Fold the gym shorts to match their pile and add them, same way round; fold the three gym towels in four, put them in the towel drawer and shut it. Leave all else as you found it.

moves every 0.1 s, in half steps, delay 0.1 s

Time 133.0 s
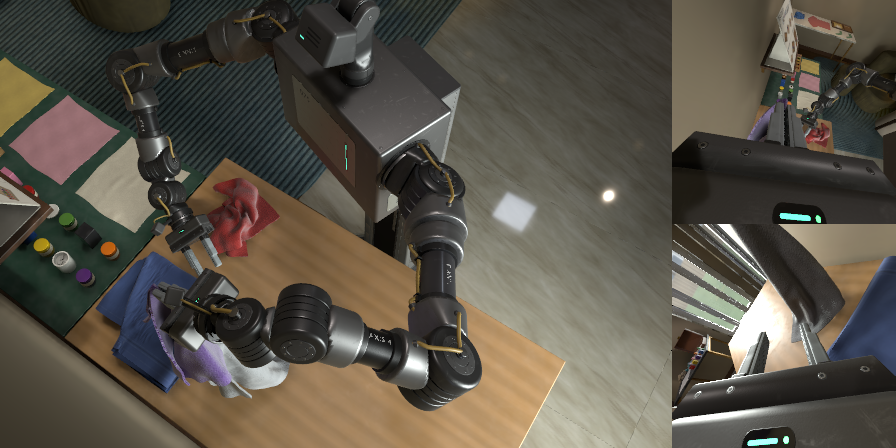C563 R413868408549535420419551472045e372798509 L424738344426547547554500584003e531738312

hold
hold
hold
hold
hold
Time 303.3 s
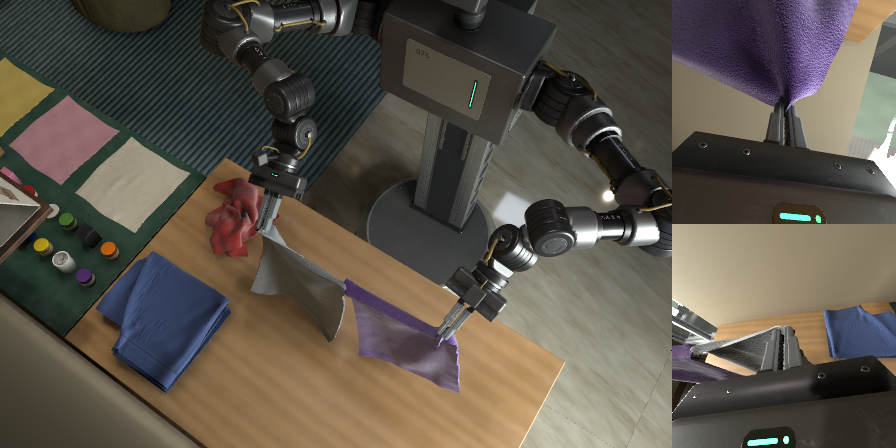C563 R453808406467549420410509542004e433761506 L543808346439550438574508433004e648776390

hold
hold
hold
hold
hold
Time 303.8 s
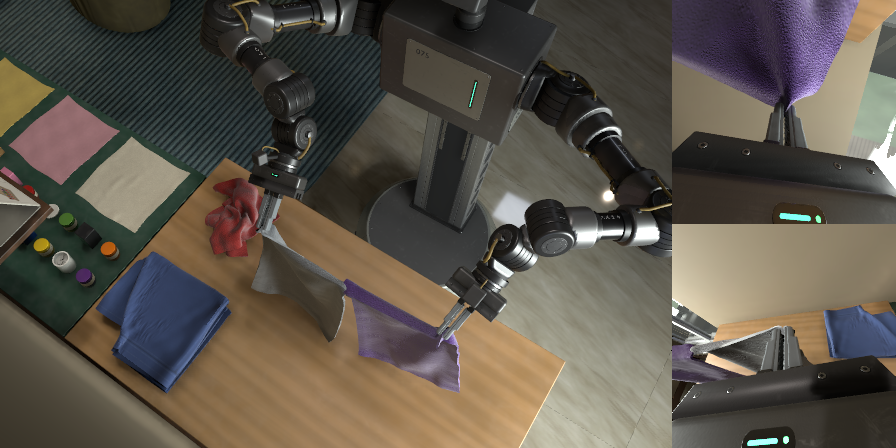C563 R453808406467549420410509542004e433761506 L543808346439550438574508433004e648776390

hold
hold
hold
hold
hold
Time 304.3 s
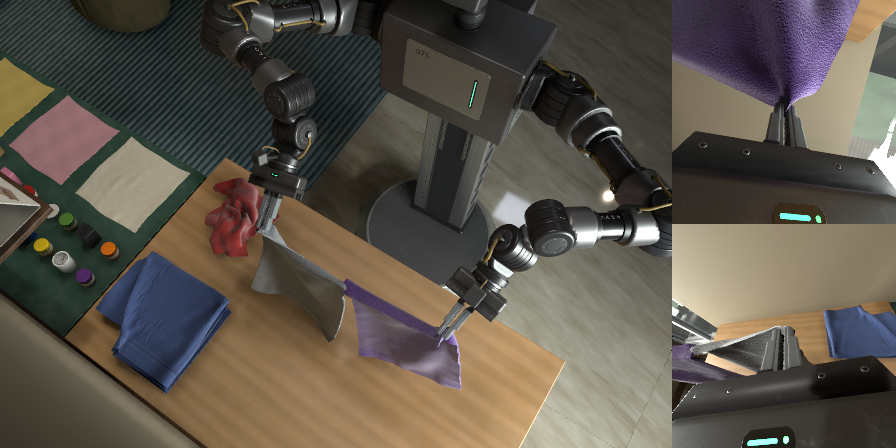C563 R453808406467549420410509542004e433761506 L543808346439550438574508433004e648776390

hold
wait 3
L502498499
R499498503 L503498498498500501500
R498498504498498501500 L506498499
R495498503 L508500498
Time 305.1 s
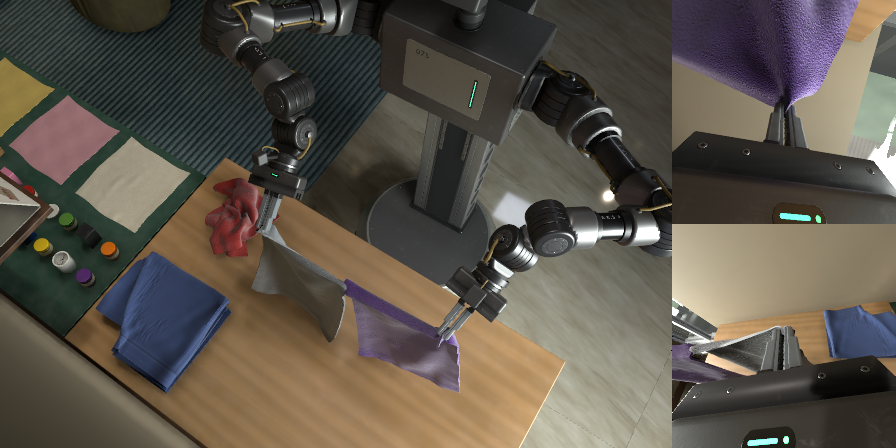C563 R453808406467549419410508542004e433762506 L544808346439549438574508433004e649776390

L508498498
R495498503499500498500 L507498496
L507500496
L507500496
R498500504
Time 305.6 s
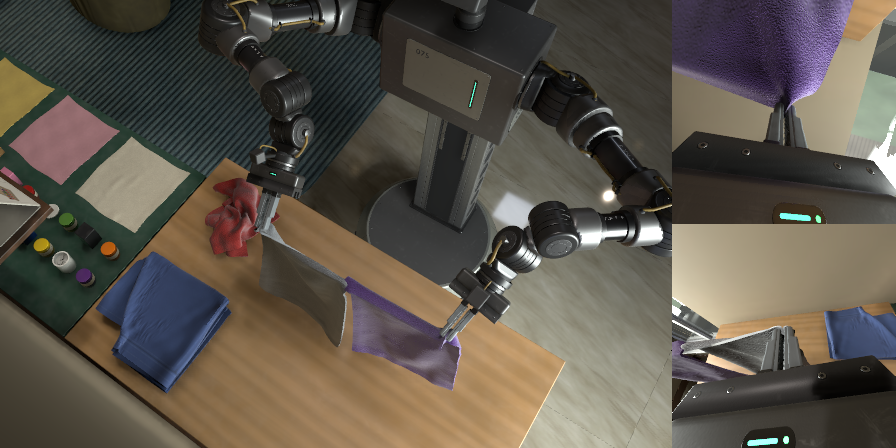C563 R452807406468549419409509541004e432762507 L545808345438549438574508433004e650776390

hold
hold
hold
hold
hold
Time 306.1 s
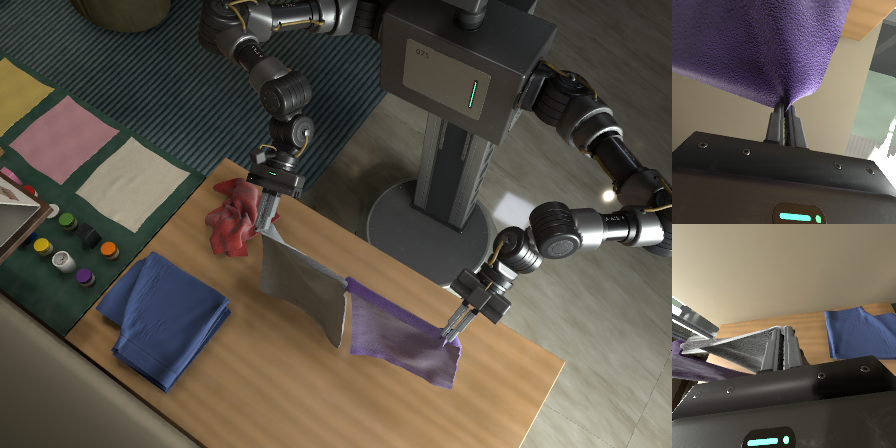C563 R452807407468549419409509541004e432762507 L545808345438549438574508433004e650777390

R497498502
hold
hold
hold
hold
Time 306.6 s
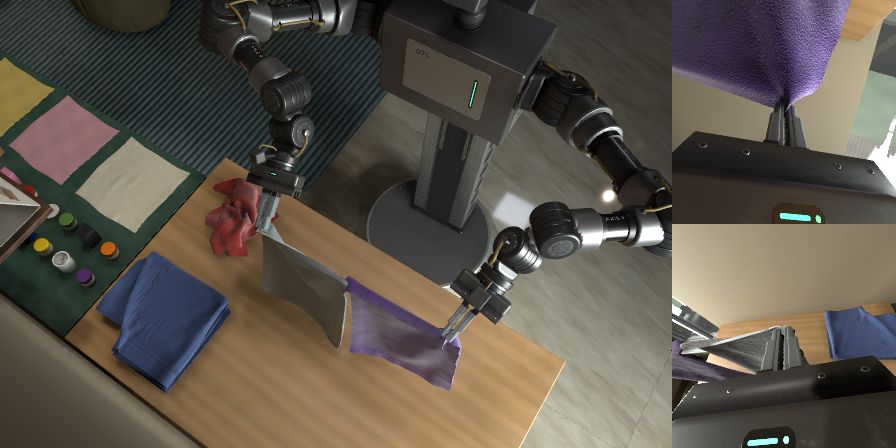C563 R452807406468549419409509541004e432762508 L545808345438549438574508433004e650777390

hold
hold
hold
hold
hold
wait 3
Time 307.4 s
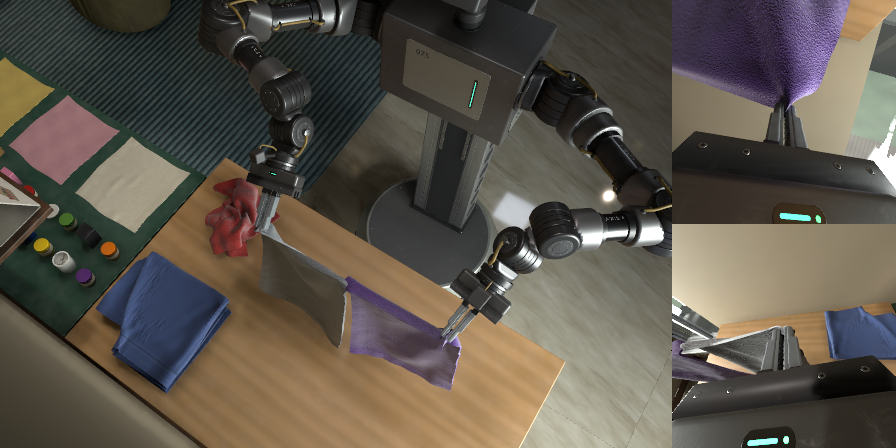C563 R452807406468549419409509541004e432762508 L545808345438549438574508433004e650777390

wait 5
R493510504502502499500 L505508497
R492522507503502498500 L508520498502498499500
R491534508506502499500 L510534497505498497500
R490542511508502498500e494514501 L512542497507500496500
R497550518509500495500e491516505 L519550507510500497500
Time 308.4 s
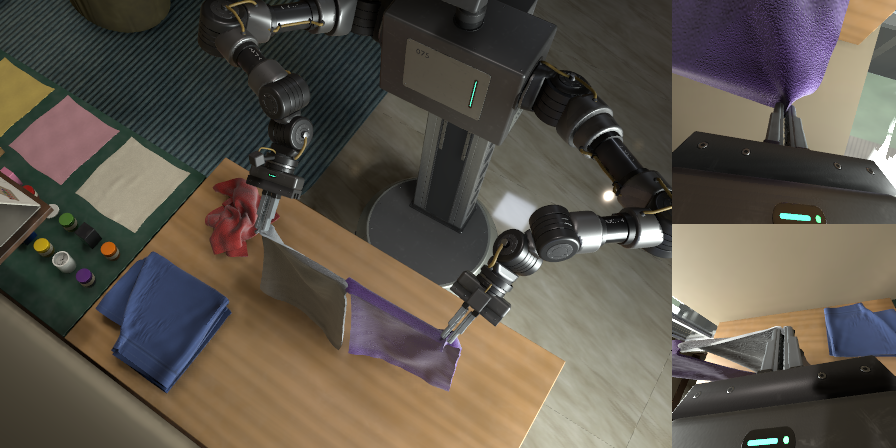C563 R452812407469551420409509541004e431765507 L546812345439551440574509433004e651779390

R508552528508498493500e489518509 L524552520510502497500
R516550537509498492500 L529552529511502495500
R516550542510498489500 L531550532513502494500
R516550542512498488500 L531550532515504493500
R516550542513498487500 L530552533518504491500
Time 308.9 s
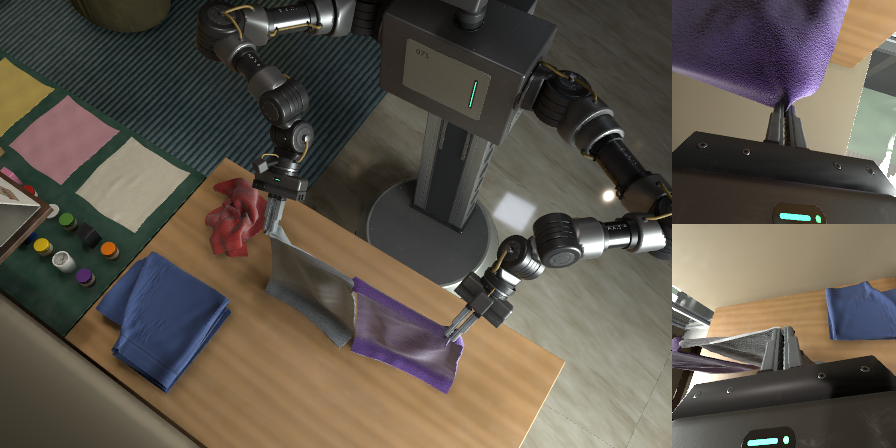C563 R456825414476559423409514539004e428770510 L551825352438558447572515432004e656784391

R516550542515496486500 L530550533518504491500
R516550542515496486500 L531548532519504493500
R519546542513496487500 L532548534519504493500
R520546544513498487500 L533548536518504491500
R519546542515498486500e489514516 L532548537518504491500e517504508
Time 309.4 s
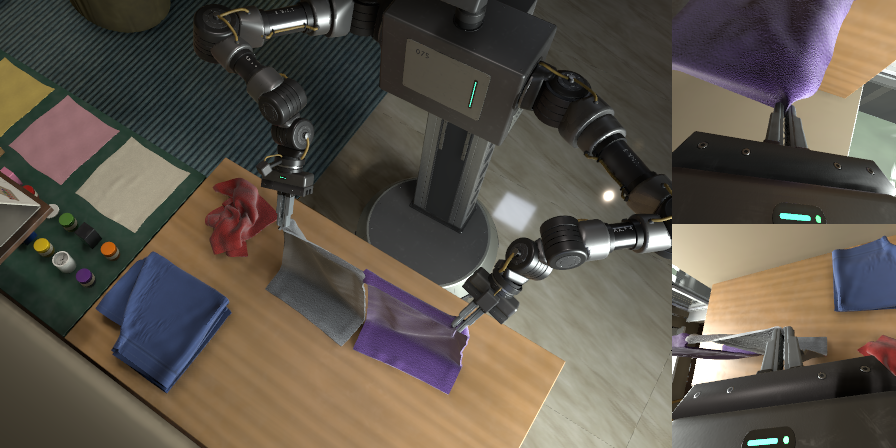C563 R462838424488570429409521536004e425776514 L557838361439569461569522431004e661787393

R519548542515496486500e490516515 L531548535518504491500
R519548542515496486500e490518515 L531548535518502491500
R519548542515498486500e491522512 L531548535518502491500
R519548542518500487500e494518506 L531548535519502489500
R519550542521500488500e497514502 L532548537521500488500
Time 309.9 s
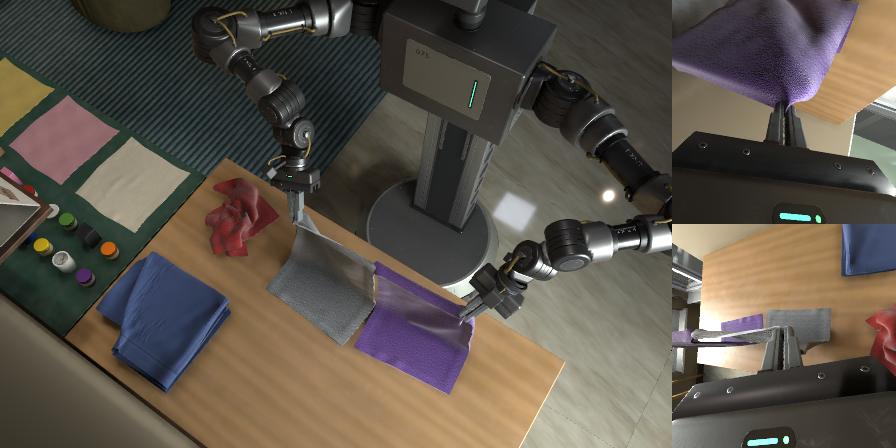C563 R468850434500579438411529536004e423781516 L563850371443578476568529433004e664789395

R519548542521502488500 L532550537519500486500
R519550542521502488500 L531550535519500486500
R520550544523502488500 L531550535520500483500
R519548542523502488500 L531548535520498483500
R520548541522502489500 L531548535518498484500
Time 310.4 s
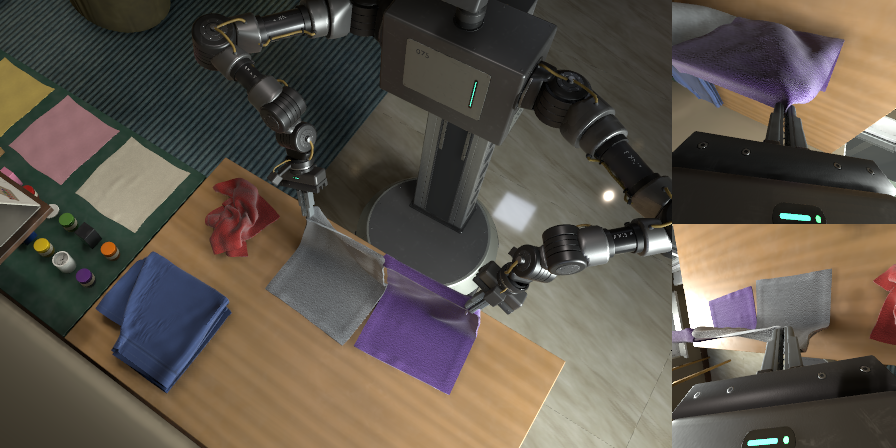C563 R475863445511588454415533542004e423786515 L570863382453588492572533439004e663792394

R520548541521502488500 L531548535519500486500
R518544541519500489500 L530544533518500487500
R515538536518500491500 L528540530516500488500
R510532529515502493500 L522530524512500488500
R506524522511502495500 L518522515508500490500
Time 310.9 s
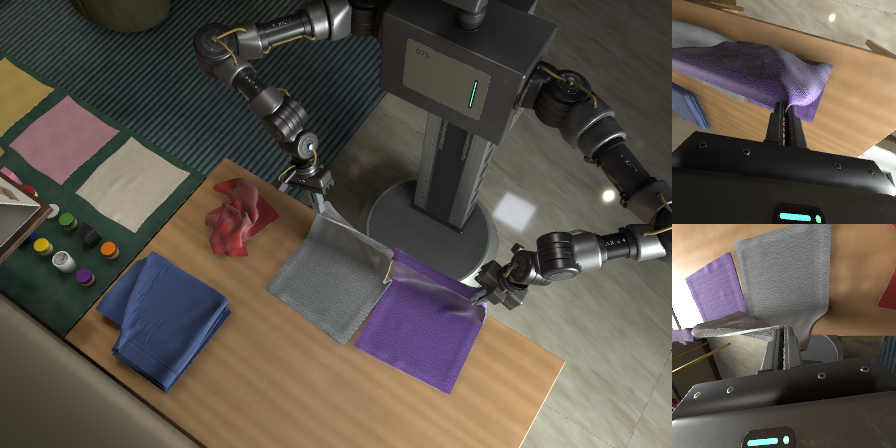C563 R481873452520592467418534546004e423792514 L575873390461592505575535443004e662795393

R500512516 L513512506506498494500
hold
R496500505
hold
hold
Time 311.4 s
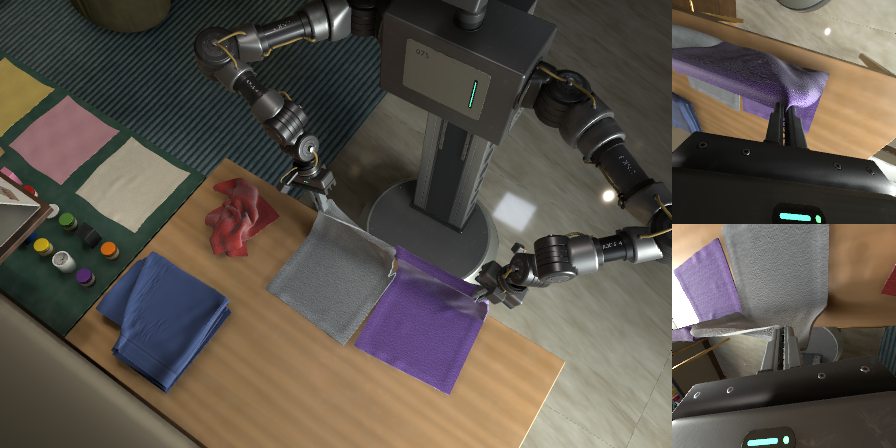C563 R482875454522593469419535547004e423793514 L576875392463592508576535445004e661796393

hold
hold
hold
hold
R490502495502502503500 L501502490496500498500
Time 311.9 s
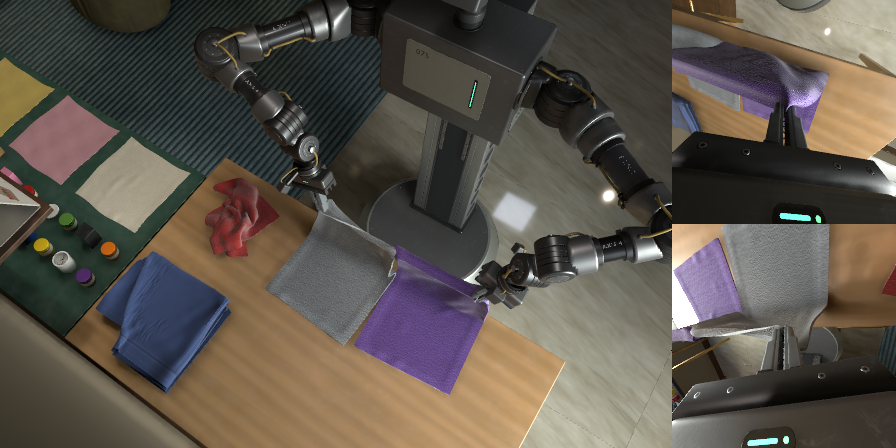C563 R482875454522593469419535547004e423793514 L576875392463592508576535445004e661796393

R483504484501502506500 L496504481493500497500e487490494
R476506475499502510500e509486480 L491506473491498496500
R471508468498504513500e512488474 L485506464488496496500
R469510460498504515500 L482510459485496495500
R467512457498504515500 L480512456485496495500
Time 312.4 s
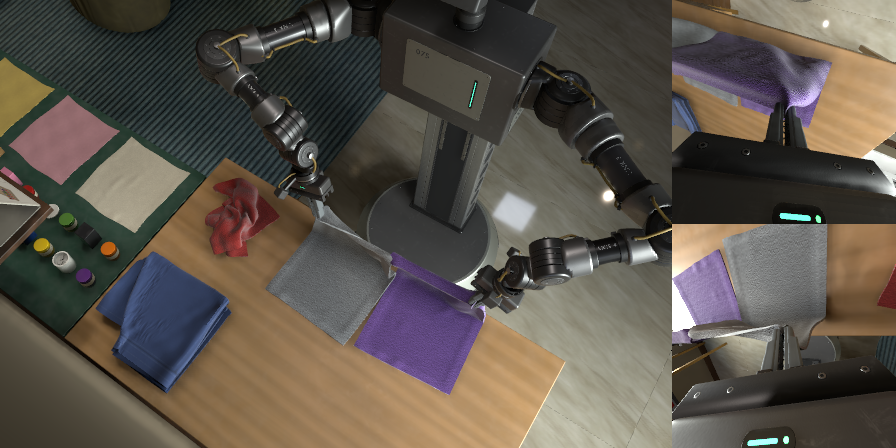C563 R478877448516593468418530548004e425792509 L573876386464593501577531444004e656795391

R464516456496504516500 L480516456482496494500
R465518458496504516500 L479518454482496494500
R466520460498504515500 L480520456485496495500
R466522460498506515500 L480522459487496494500
R469526460499506514500 L481526460485496495500
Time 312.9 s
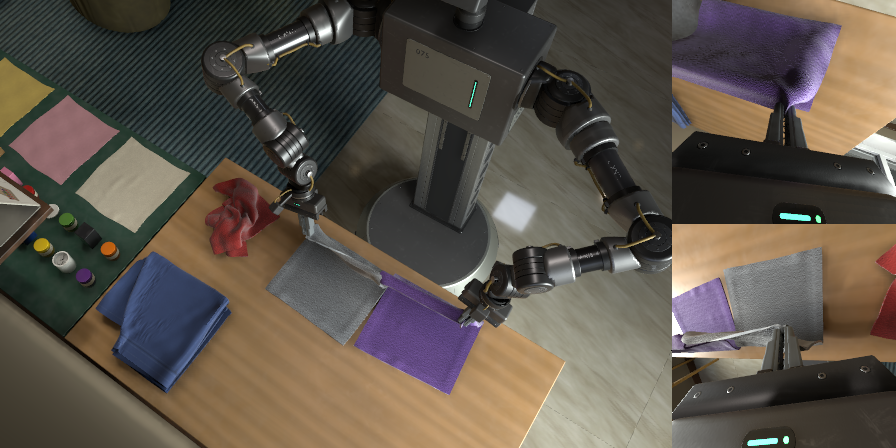C563 R470881435503593464415522549004e429794502 L565881375466593488579521442004e647797387

R469530460499506514500 L481528460486496497500
R470532462499504514500 L481532460488496496500
R471534464499504514500 L482534462488494496500
R470534467498506513500 L483534464488494496500
R473536467498506513500e520514471 L484536465488496496500
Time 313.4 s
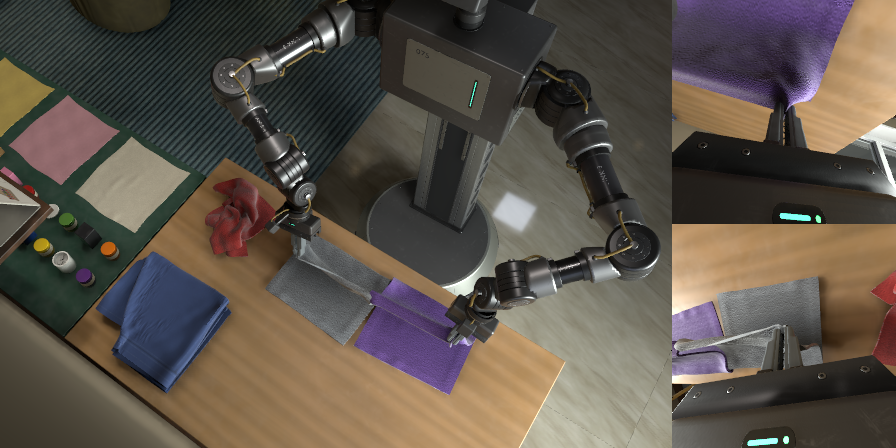C563 R464890425493593463415514551004e434799494 L559890366469592478581514444004e638802386

R474538469498504513500 L483538468488496496500
R475540471498504513500 L486540469490496495500
R476542472500506512500 L487542471490496495500
R476542472500506512500 L487544471490494495500
R477544474500504512500 L488544472490494495500e460522499
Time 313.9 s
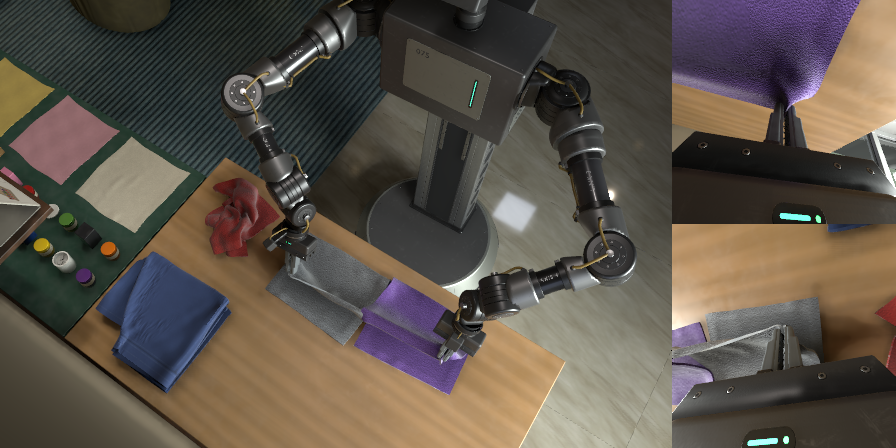C563 R459899417485591462416508554004e440806488 L554899359471591471583508445004e629809385

R478546476499504510500 L489546474490496495500
R479548477499506510500 L490546476490496495500
R482546478500506512500 L492546479491494496500
R483544484502506511500 L493544481491494496500
R487540487501504509500 L497542483492496495500
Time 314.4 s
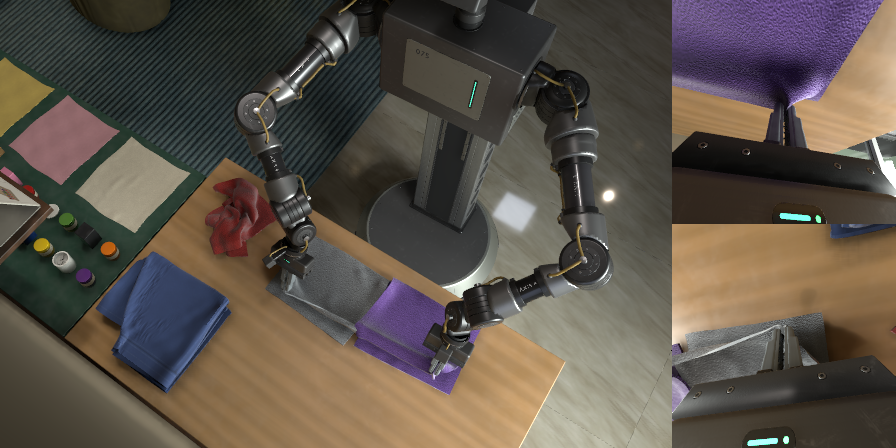C563 R455912410476590462418502557004e447815482 L550912353475589462585502448004e620816386

R489532490500504507500 L497532488493496497500
R490524495 L500524493
R492512498500502504500 L501512495496498498500
hold
hold
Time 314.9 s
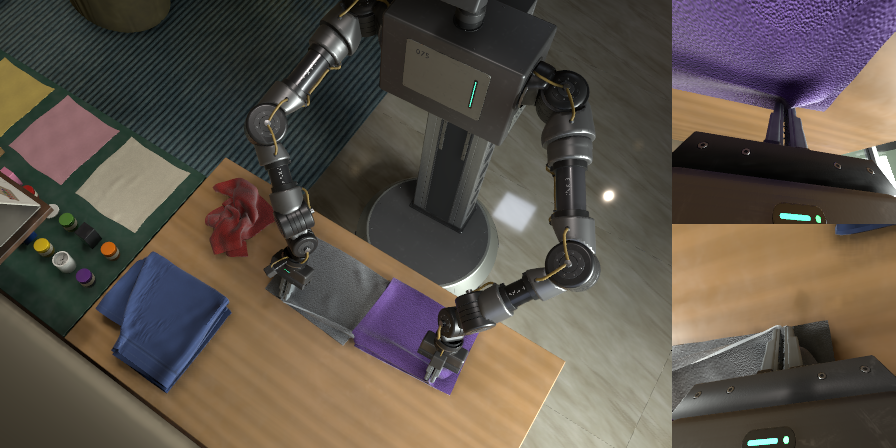C563 R454917409473589462418500557004e450819481 L549917352476588460586500449004e617819387

L506502499
hold
R496506500 L503506498
R496510500 L503510498
R496512500499502503500 L503514498
R496510500 L501512497
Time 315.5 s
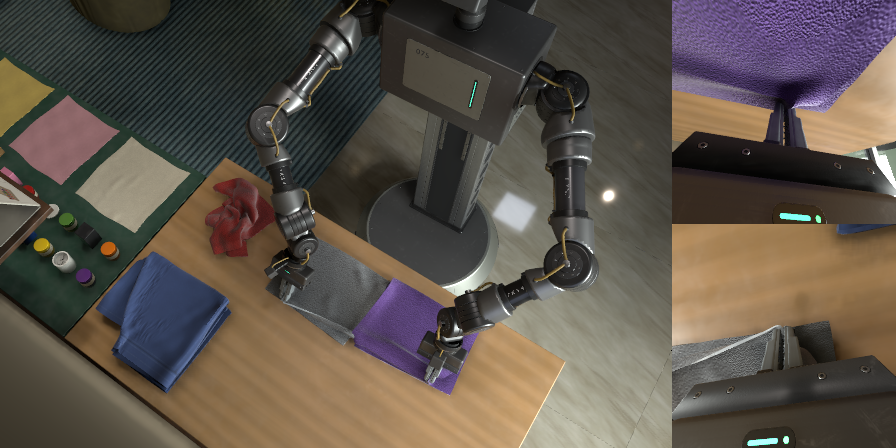C563 R454918408473589462418500557004e451820480 L549918352476588460586500449004e617821387

L501508497
hold
hold
R494504501501502502510 L507504496499500498510
R490504503501502502511 L510502494499500498513
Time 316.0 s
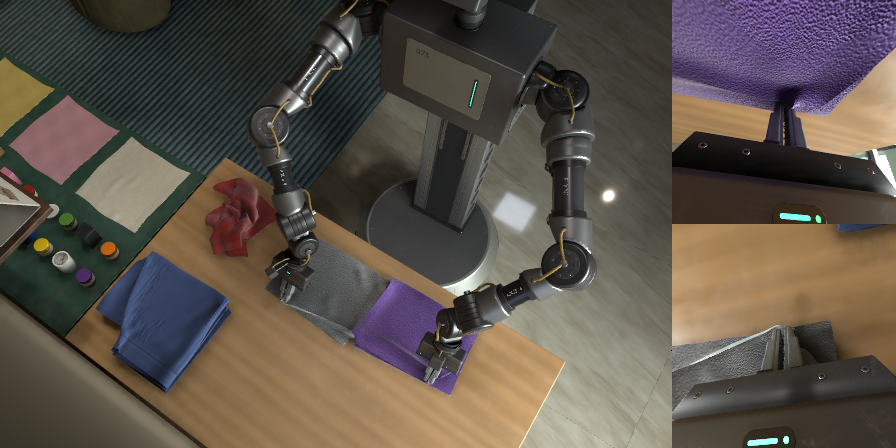C563 R454919408473588462418500558004e451820480 L549919351476588459586500449004e616821387

R490504506 L512502493
R491502505501500502508 L510502494501498497521
R490502506 L510502494
R491502505500500500507 L510502494499500498529
R490502506 L511502491
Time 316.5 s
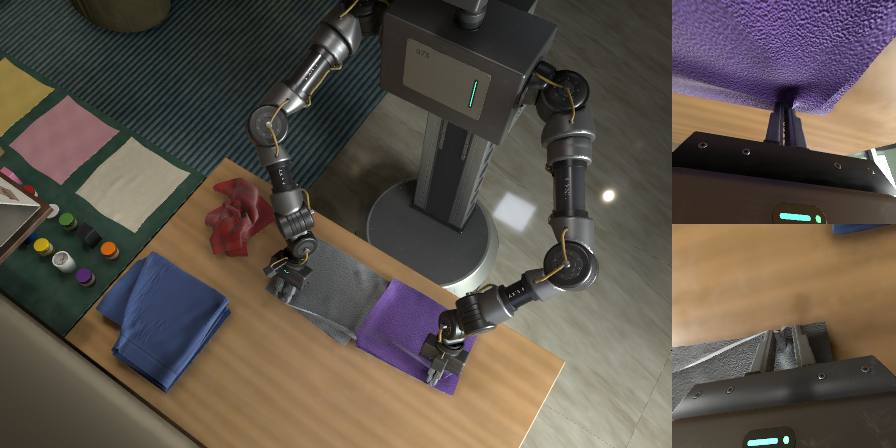C563 R452919409472588462419499558031e450820482 L551919350477588459586499450015e618821387

R491502505501502502507 L510502494499500498527
R491502505 L509502495
R493502504500500500508 L507502496500500500508
R490502503 L509502495
R492502502 L507502496
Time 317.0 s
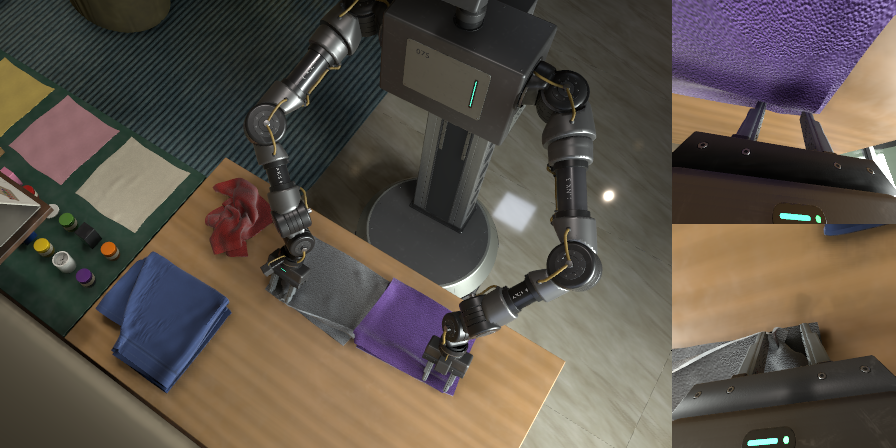C563 R450919411472588462419500558046e448820483 L553919349477588459586499450050e619821387

L504502495
L502502496
hold
R498502501
R498500501 L500500500
R499490503 L501490502
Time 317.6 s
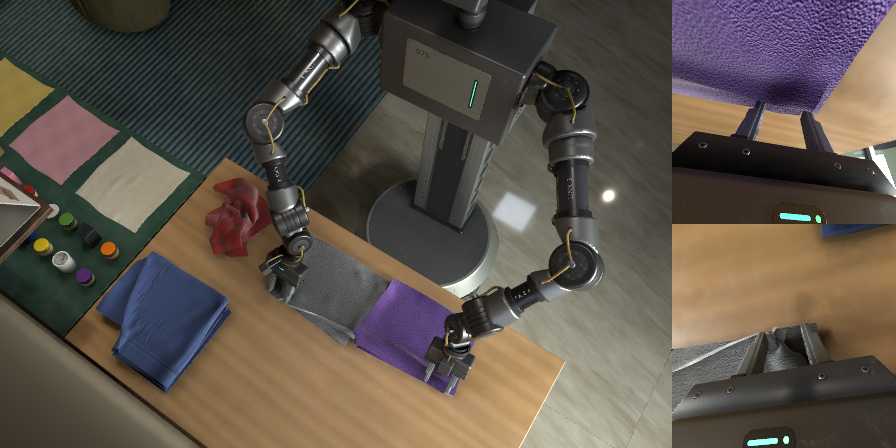C563 R449919411472588462419500558046e448820483 L554919349477588459586499450050e620820387

R501476506502500499500 L502478503
R505462511501498497500 L504462507501500502500
R509450515498496497500e473460514 L505450511501500502503
R510442520495494496500e468452520 L505442516
R511438526494492494500e460452531 L507440519
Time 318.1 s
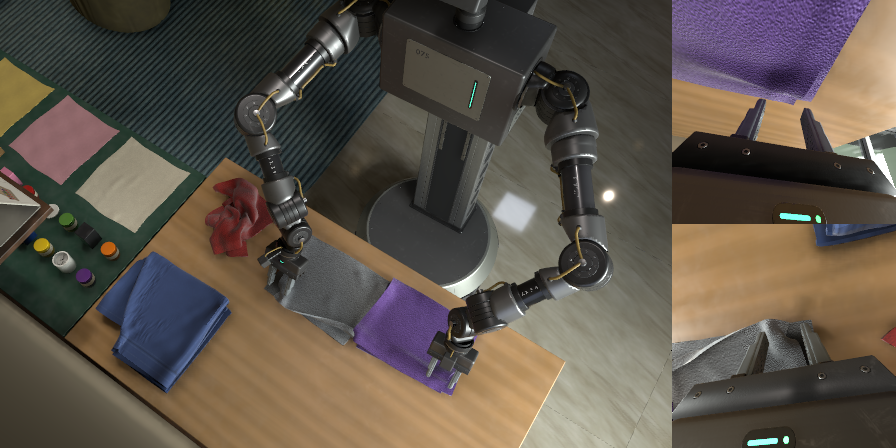C563 R451909414475588460417502556046e442812486 L555909351476588459586500450052e624814386

R510438532494492494500 L509440523
R509440534494492494500 L508442525e516458495
R507444535494494494500 L506448525
R507452535494494494500 L506456522
R506464529494494494500 L507468519502500499503
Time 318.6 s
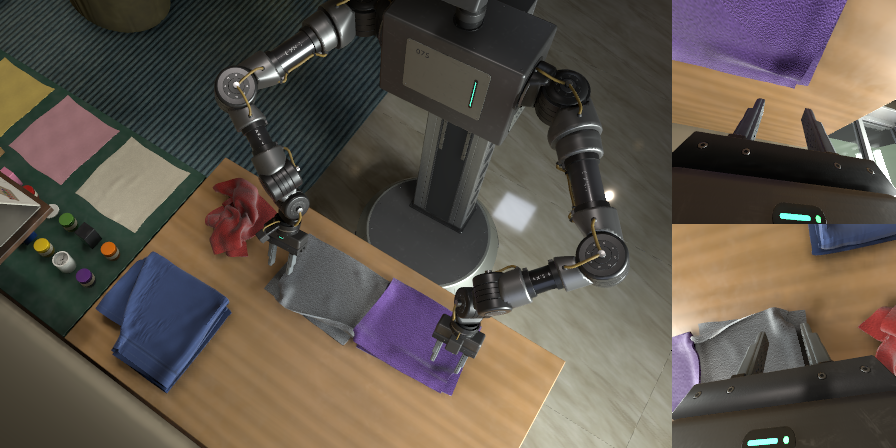C563 R453894423482587453414509551046e432802498 L557895357476588459586500450053e629805384

R504474521 L504476514
R503488512 L502488508
hold
hold
hold
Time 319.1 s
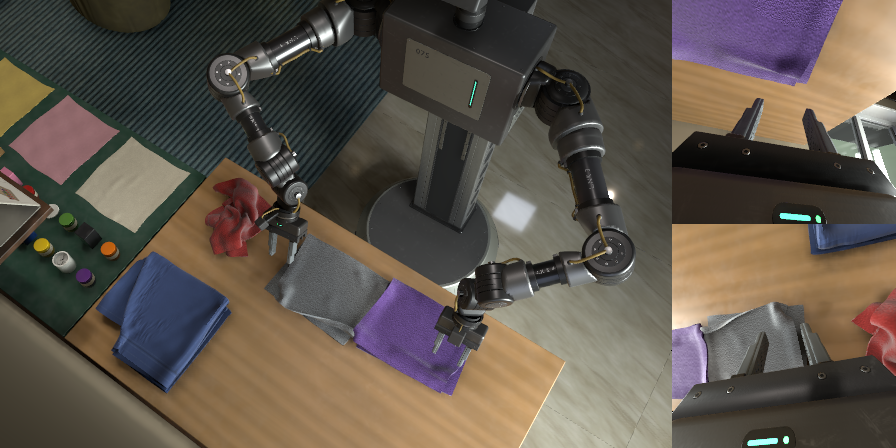C563 R454890426484586452414511549046e429800501 L558892359477589460586500449056e630803384

hold
hold
R501500518496504498500
R502500538495510496500
R505502562492518495500
R507504577491522494500
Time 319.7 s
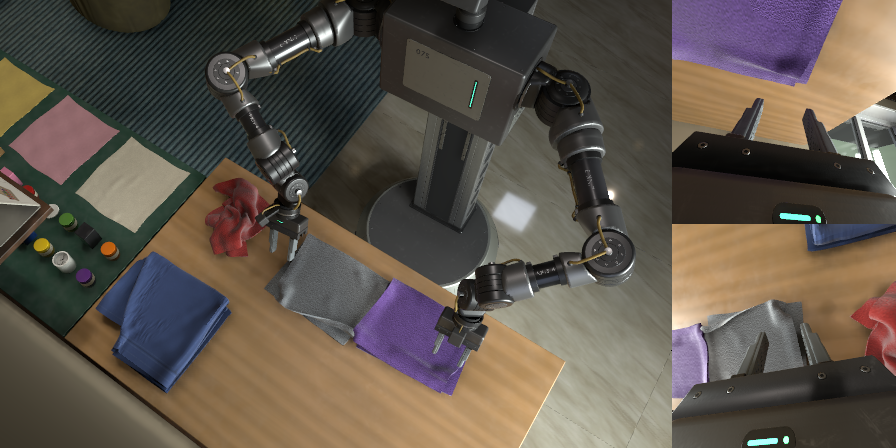C563 R454890431483585451416514553046e426801506 L558892358477589460586500449056e630803384

R508508594489528490500
R509510595488530491500e478522556
R510514594488530491500e482522551
R512514589488530491500e486526546
R514516585487532489500e491532543
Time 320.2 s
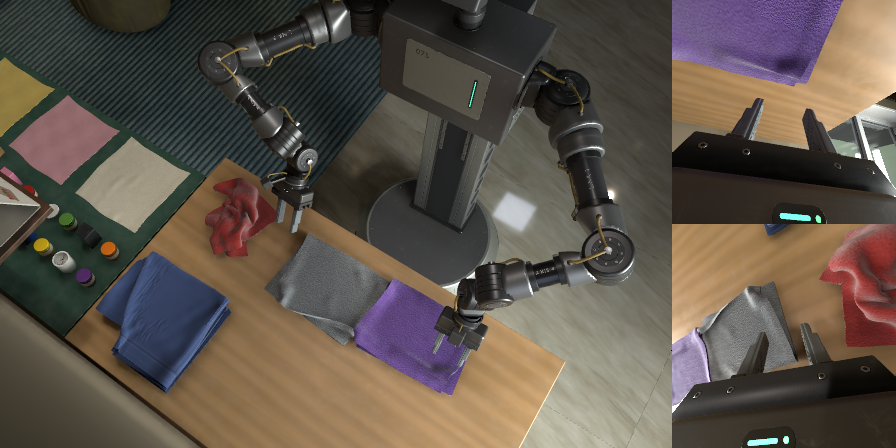C563 R457893457476581447436528571046e421807521 L558892359477589460586500449056e630803384

R514518578487532489500
R519518570487530489500
R523520561487526487500e495576596
R523516542490518487500e500586624
R512508523493510492500e507570612
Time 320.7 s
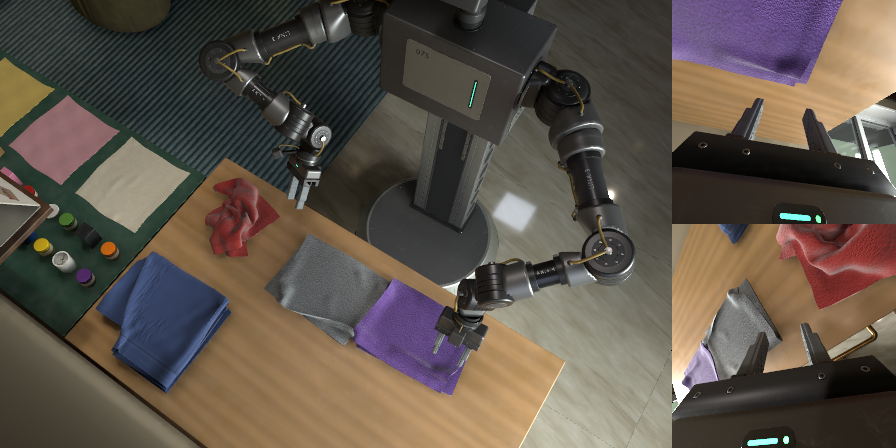C563 R462898473471578445458541581046e420822540 L558892358477589460586500449056e630803384

R503500512496506498500e514556588
R508500502496502498500e523562584
R520500495495500496500e539582587 L501502497
R513502502495502496500e552590597
R492498514495506499500e562580603
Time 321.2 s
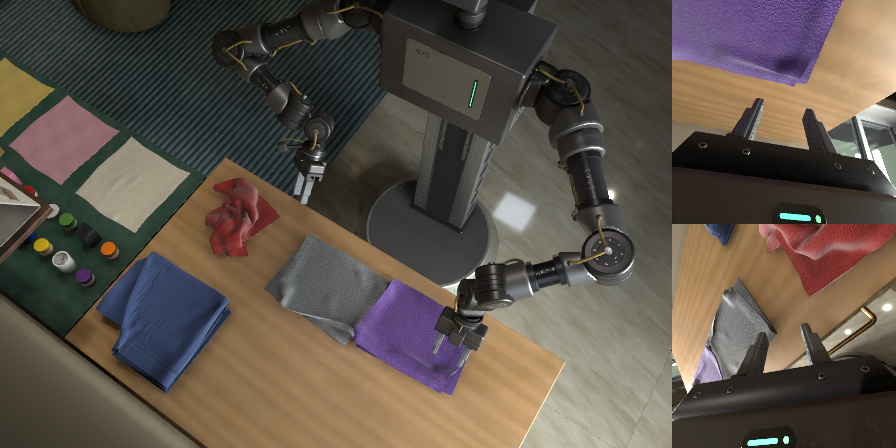C563 R465899476471577443463546581046e428840562 L558892358477589460586500449056e630803384

R493496511495506499500e569578587
R500498504495504499500e578580570
R497500507496506500500e587576566
R496506516495510499500e617586574
R499514529492514495500e651592579
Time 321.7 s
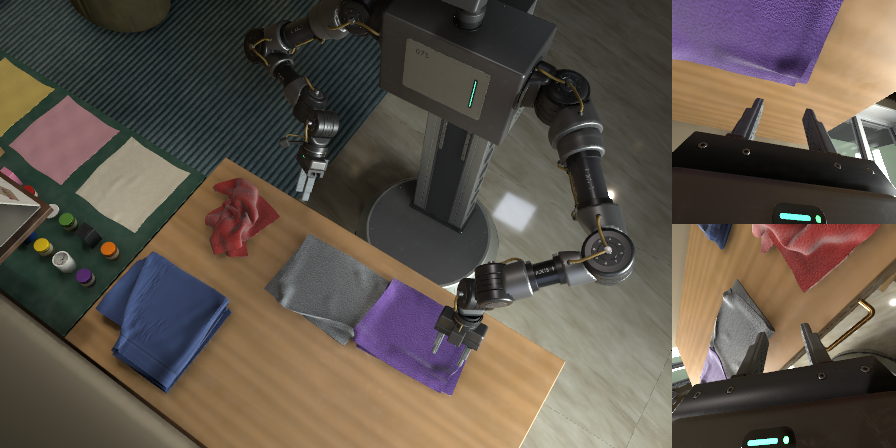C563 R465900480470576443468549581046e450860581 L558892358477589460586500449056e630803384

R502518538490518492500e656576576
R506520541488522491500e638548566
R512528542487524489500e615526559
R514536543486528488500
R515542545482530485500
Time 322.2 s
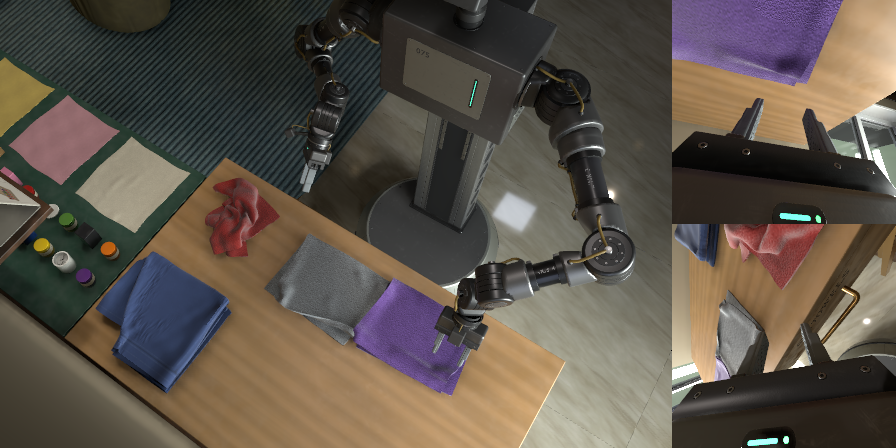C563 R467906490466574441488558580046e481871598 L558892359477589460586500449056e630803384

R515542540482528485500
R515546536483528484500
R513552529483528484500
R513562525482528483500
R511568519482526483500
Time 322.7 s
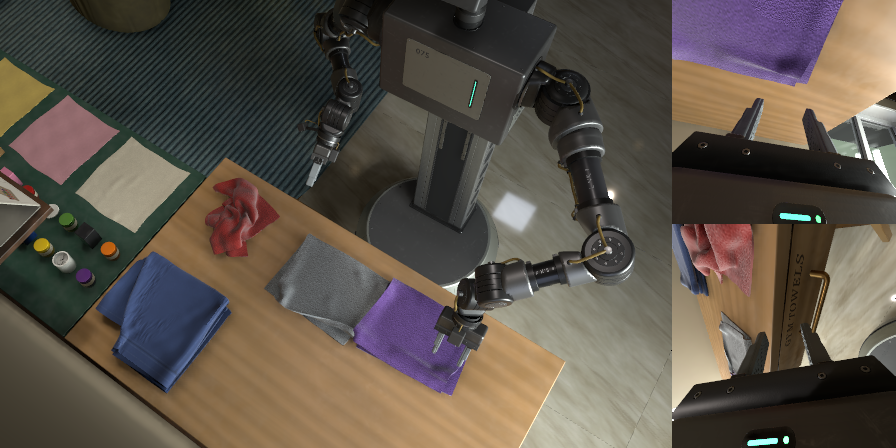C563 R471918499461569440516570570046e490868606 L558892359477589460586500449056e630803384

R509574515485522483500
R506570513487520487500
R504556507491514489500
R502538503493510492500
R501518502
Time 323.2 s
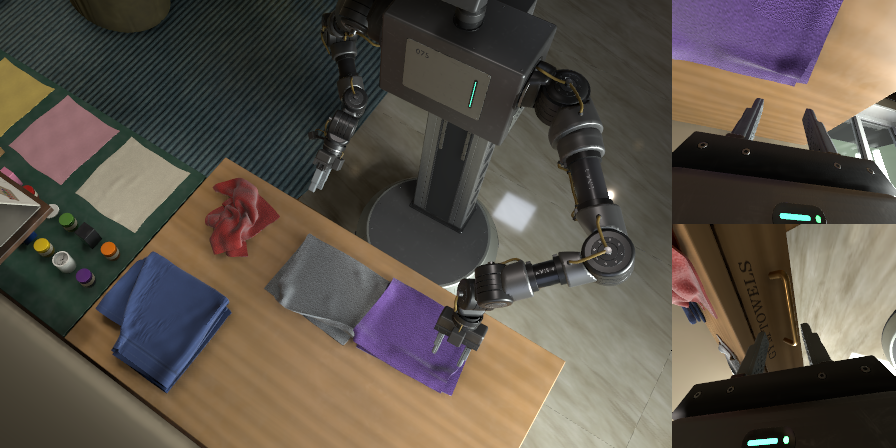C563 R473935502458567439537574556046e494870606 L558892359477589460586500449056e630803384

hold
hold
R500500500
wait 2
R499500498
hold
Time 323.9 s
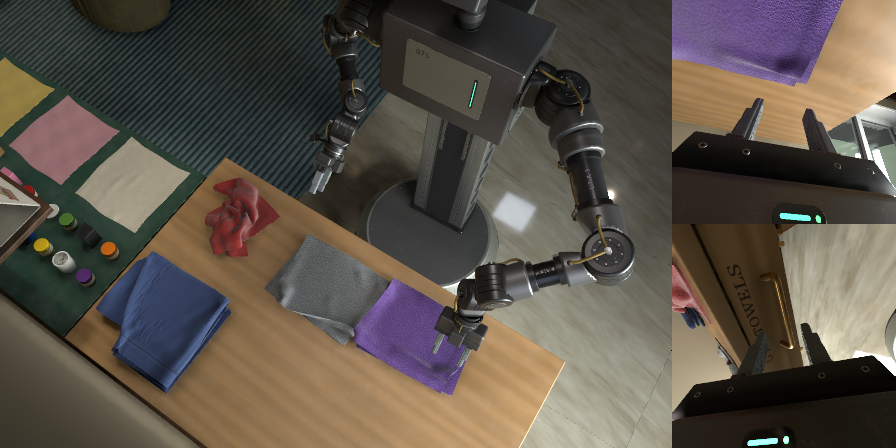C563 R473936503458567438538574555046e495870605 L558892359477589460586500449056e630803384

hold
hold
R497506495500500500497
R493514488500500500491
R489524481
R484532477500502500493
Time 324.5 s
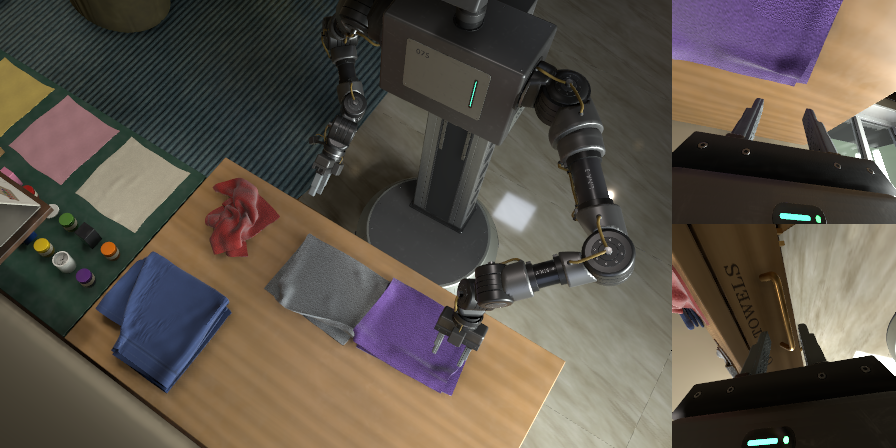C563 R472939500458567439538574555037e494872603 L558892359477589460586500449056e630803384

R479534473
R478536471
R480534470
R483530473
R485524479
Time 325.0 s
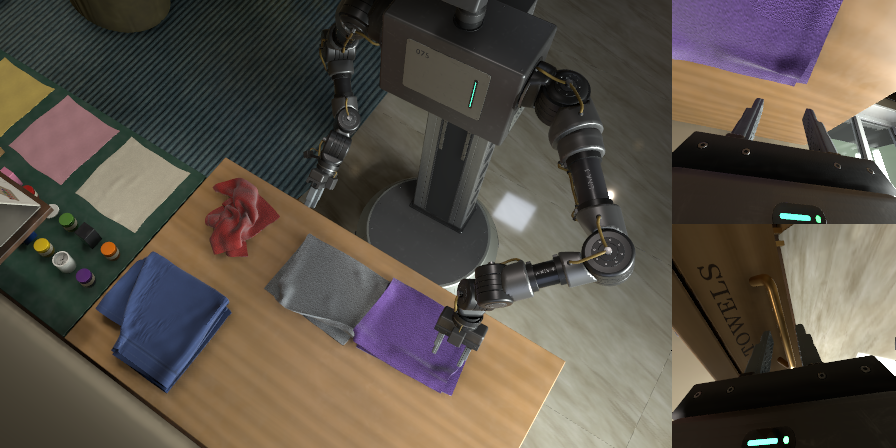C563 R466948493457567439538575554032e492877594 L558892359477589460586500449056e630803384

R488518484
hold
hold
hold
R500500500
R500500500500500500468
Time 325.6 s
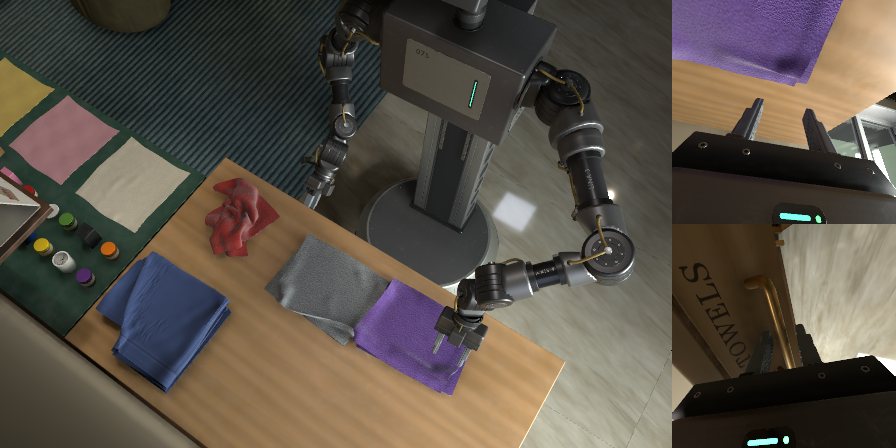C563 R465950491458567439538574555032e492878591 L558892359477589460586500449056e630803384

hold
hold
hold
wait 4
R502500503
R506500506
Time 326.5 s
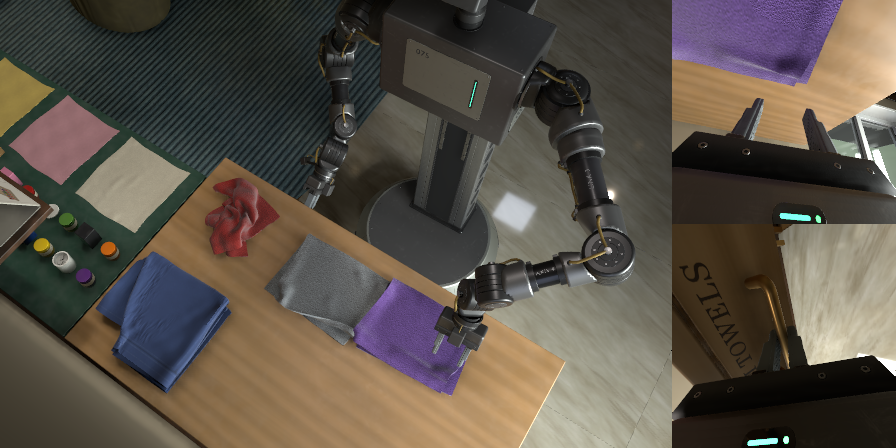C563 R465950491457567439538575555012e492878591 L558892359477589460586500449056e630803384

R508500509
R511500514
R514500519
R515500521
R513500518
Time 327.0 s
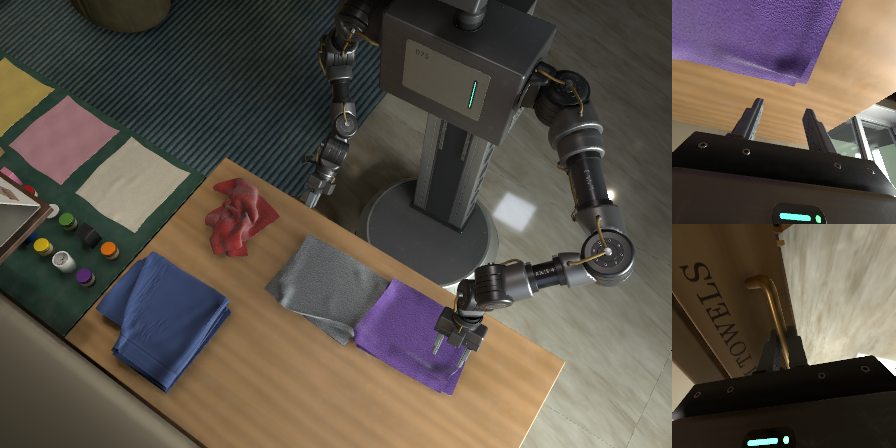C563 R466950492457566439538575555012e492877593 L558892358477589460586500449056e630803384

R511500514
hold
hold
hold
R512500516
R517500525
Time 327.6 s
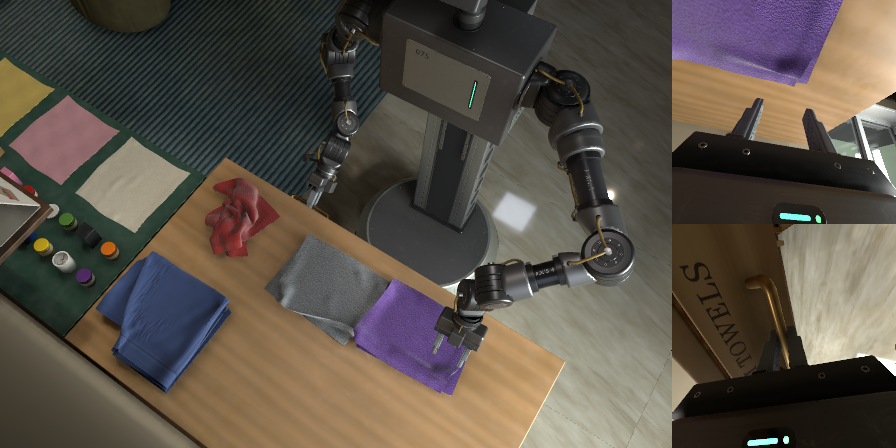C563 R467950494457566439538575555012e493877594 L557892358477589460586500449056e630803384

R525500537
R531500544
R536500551
R538500554
R539500556
